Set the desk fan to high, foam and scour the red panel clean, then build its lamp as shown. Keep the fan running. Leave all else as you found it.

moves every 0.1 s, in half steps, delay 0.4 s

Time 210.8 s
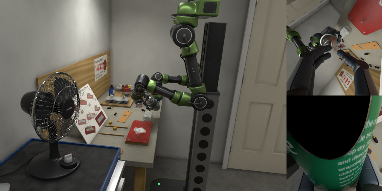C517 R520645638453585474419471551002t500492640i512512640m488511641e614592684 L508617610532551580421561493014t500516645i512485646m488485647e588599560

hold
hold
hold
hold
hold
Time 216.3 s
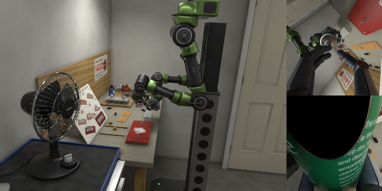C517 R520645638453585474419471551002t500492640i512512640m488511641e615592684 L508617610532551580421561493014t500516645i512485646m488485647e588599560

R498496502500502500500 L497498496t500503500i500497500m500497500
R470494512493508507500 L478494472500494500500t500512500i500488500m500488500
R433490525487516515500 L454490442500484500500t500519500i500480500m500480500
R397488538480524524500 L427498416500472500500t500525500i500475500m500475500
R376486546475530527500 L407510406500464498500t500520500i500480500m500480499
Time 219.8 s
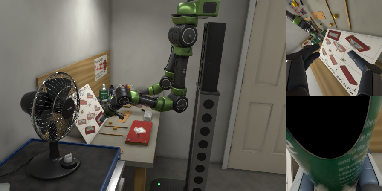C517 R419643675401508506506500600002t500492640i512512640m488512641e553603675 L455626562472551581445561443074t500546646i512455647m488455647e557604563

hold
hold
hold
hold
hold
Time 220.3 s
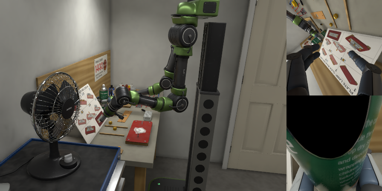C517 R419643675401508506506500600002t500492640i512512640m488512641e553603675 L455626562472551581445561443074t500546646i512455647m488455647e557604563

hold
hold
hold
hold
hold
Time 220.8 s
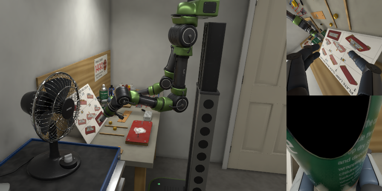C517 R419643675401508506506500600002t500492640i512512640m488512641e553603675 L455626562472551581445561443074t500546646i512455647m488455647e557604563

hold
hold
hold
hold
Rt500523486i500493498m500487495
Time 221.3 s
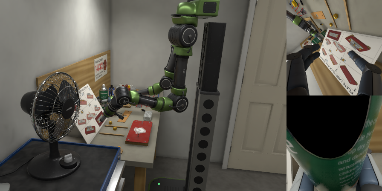C517 R419643675401508506506500600002t500492640i512512640m488512641e553603675 L455626562472551581445561443074t500546646i512455647m488455647e557604563

hold
hold
hold
Ri500493498m500489497
hold
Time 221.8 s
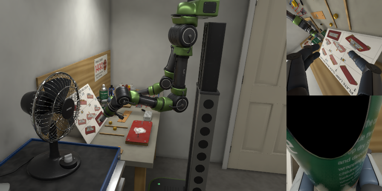C517 R419643675401508506506500600002t500492640i512512640m488511641e553603675 L455626562472551581445561443074t500546646i512455647m488455647e557604563

hold
hold
hold
hold
hold
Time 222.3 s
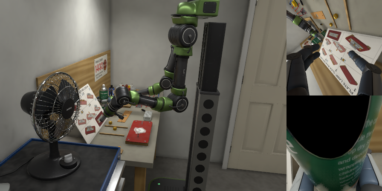C517 R419643675401508506506500600002t500492640i512512640m488510640e553603675 L455626562472551581445561443074t500546646i512455647m488455647e557604563

hold
hold
hold
hold
hold
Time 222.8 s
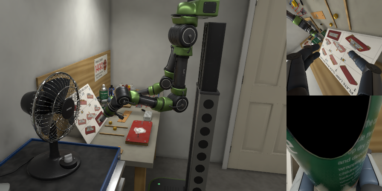C517 R419643675401508506506500600002t500492640i512512640m488510640e553603675 L455626562472551581445561443074t500546646i512455647m488455647e557604563

hold
hold
hold
hold
hold
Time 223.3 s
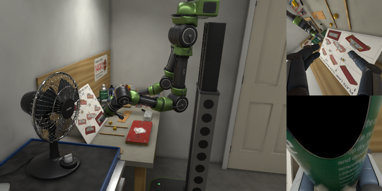C517 R419643675401508506506500600002t500492640i512512640m488510640e553603675 L455626562472551581445561443074t500546646i512455647m488455647e557604563

hold
hold
hold
hold
hold
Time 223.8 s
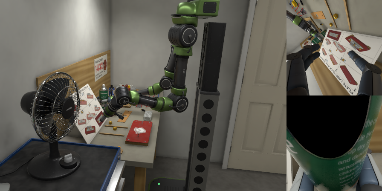C517 R419643675401508506506500600002t500492640i512512640m488510640e553603675 L455626562472551581445561443074t500546646i512455647m488455647e557604563

hold
hold
Rm500490498
hold
hold
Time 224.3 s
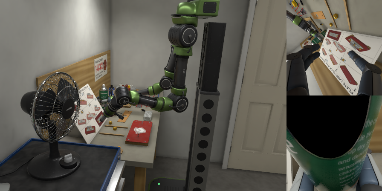C517 R419643675401508506506500600002t500492640i512512640m488510640e553603675 L455626562472551581445561443074t500546646i512455647m488455647e557604563

hold
Rm500488497
hold
hold
hold
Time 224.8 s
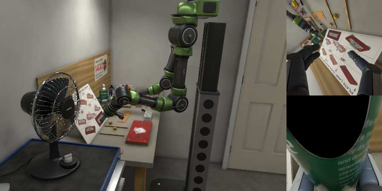C517 R419643675401508506506500600002t500492640i512512640m488511641e553603675 L455626562472551581445561443074t500546646i512455647m488455647e557604563

hold
hold
hold
hold
hold
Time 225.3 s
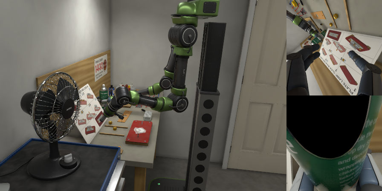C517 R419643675401508506506500600002t500492640i512512640m488512641e553603675 L455626562472551581445561443074t500546646i512455647m488455647e557604563

Ri500494499m500487496
hold
hold
hold
hold
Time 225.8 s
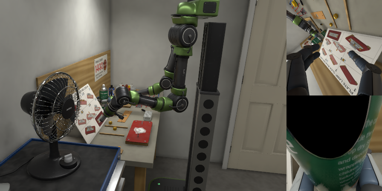C517 R419643675401508506506500600002t500492640i512512640m488512641e553603675 L455626562472551581445561443074t500546646i512455647m488455647e557604563

hold
hold
hold
hold
hold
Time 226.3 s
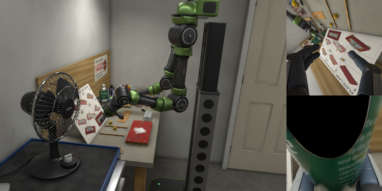C517 R419643675401508506506500600002t500492640i512512640m488511641e553603675 L455626562472551581445561443074t500546646i512455647m488455647e557604563

hold
hold
hold
hold
hold
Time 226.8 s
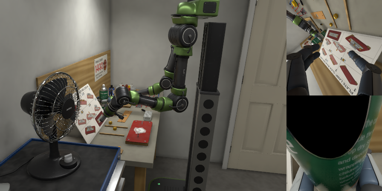C517 R419643675401508506506500600002t500492640i512512640m488511641e553603675 L455626562472551581445561443074t500546646i512455647m488455647e557604563

hold
hold
hold
hold
hold
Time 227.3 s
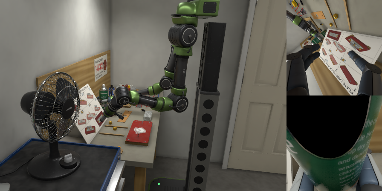C517 R419643675401508506506500600002t500492640i512512640m488511641e553603675 L455626562472551581445561443074t500546646i512455647m488455647e557604563

hold
hold
hold
hold
hold
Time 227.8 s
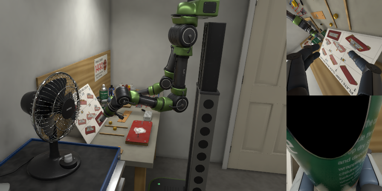C517 R419643675401508506506500600002t500492640i512512640m488511641e553603675 L455626562472551581445561443074t500546646i512455647m488455647e557604563

hold
hold
hold
hold
R506464497 L521494537500506500500t500492500i500508500m500508500
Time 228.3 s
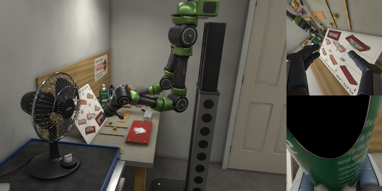C517 R419643675401508506506500600002t500492640i512512640m488511641e553603675 L455626562472551581445561443074t500546646i512455647m488455647e557604563

R517434493502498498500 L545490575500514500500t500488500i500512500m500512500
R555430477510488490500 L569484607500524498500t500488500i500512500m500512500
R604462460521476480500 L586480612500530498500t500488500i500512500m500512500
R636492446527468472500 L598478608502536500500t500488500i500512500m500512500
R647504439530466468500 L605476600502540500500t500487500i500512500m500512500
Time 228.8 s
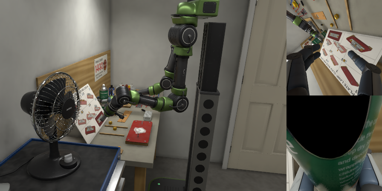C517 R419643675401508506506500600002t500492640i512512640m488511641e554603675 L456626563473551582444561443071t500545646i512457647m488457647e558604563

R647512437532466465500 L611474589502546500500t500487500i500512500m500512500
R645514436532466465500 L616470576502550500500t500496499i500503499m500503499
R645516436532464465500 L624468552502556500500t500488495i500509497m500509497
R645514436530464466500 L628470531502558502500t500497499i500502499m500502499
R647516435530464466500 L611484517502550502500t500489497i500508498m500508498
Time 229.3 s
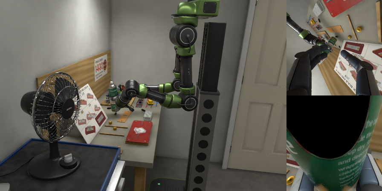C517 R443636664404525490486484598002t500492640i512512640m488511641e575604671 L477621589495551586432561459029t500523646i512477647m488477647e572603566

R646516433530464466500 L586502514502536502500t500484493i500513496m500513496
R646516433532464463500 L551508511502520500500t500503502i500499502m500499502
R646516433532464463500 Lt500502502i500499501m500499501
R644516434532464463500 L504502501t500511505i500494503m500494503
R640516435530464466500
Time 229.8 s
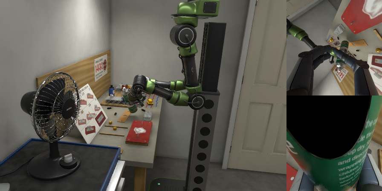C517 R475640649418553476456470584002t500492640i512512640m488511641e597600669 L504616598528551581421561489007t500511643i512486645m488486645e583600566

R627514441527466468500
R608512449521472474500
R571508466515482481500
hold
R511502494501496496500
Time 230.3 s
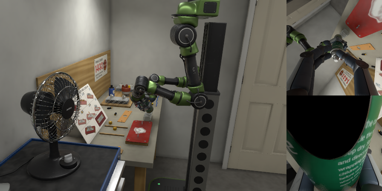C517 R507644635442577474428467561002t500492640i512512640m488511641e610595681 L508617599533550580421561494012t500515645i512486646m488486646e587599566

R502500498
hold
hold
hold
hold
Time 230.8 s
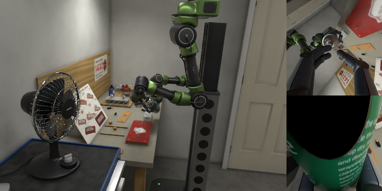C517 R519646629453584475419470551002t500492640i512512640m488511641e608594691 L508617599533550580421561494013t500516645i512485646m488485646e587599566

hold
hold
hold
hold
Rt500522487i500492498m500487496
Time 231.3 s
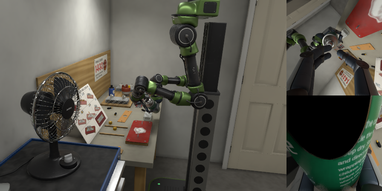C517 R519646629453584474419471551002t500492640i512512640m488511641e608594691 L508617599533550580421561494013t500516645i512485646m488485646e587599566

hold
hold
hold
hold
hold
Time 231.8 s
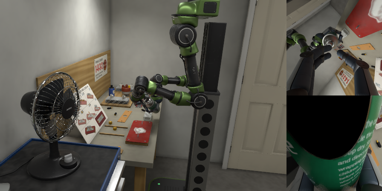C517 R519646629453584474419471551002t500492640i512512640m488511641e608594691 L508617599533550580421561494013t500516645i512485646m488485646e587599566

hold
hold
hold
hold
hold
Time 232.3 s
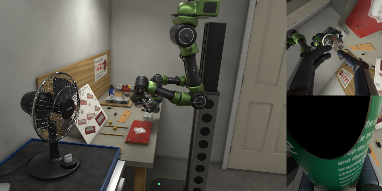C517 R519646629453584474419471551002t500492640i512512640m488511641e608594691 L508617599533550580421561494013t500516645i512485646m488485646e587599566

hold
hold
hold
hold
hold
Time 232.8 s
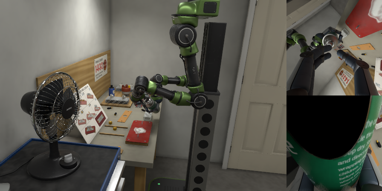C517 R519646629453584474419471551002t500492640i512512640m488511641e608594691 L508617599533550580421561494013t500516645i512485646m488485646e587599566

hold
hold
hold
hold
hold
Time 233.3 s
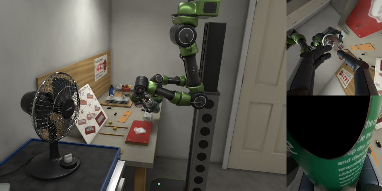C517 R519646629453584474419471551002t500492640i512512640m488511641e608594691 L508617599533550580421561494013t500516645i512485646m488485646e587599566

hold
hold
hold
hold
hold
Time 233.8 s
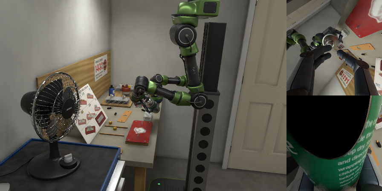C517 R519646629453584474419471551002t500492640i512512640m488511641e608594691 L508617599533550580421561494013t500516645i512485646m488485646e587599566

hold
hold
hold
hold
hold
